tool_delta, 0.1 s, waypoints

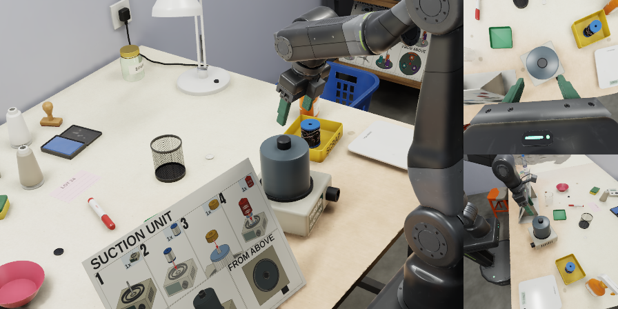R 67 859 1433, -22 95 23, 73 0 69, 70. Camera 1157, -4 56 83, 100 8 0

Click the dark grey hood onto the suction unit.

R480496473499500500500
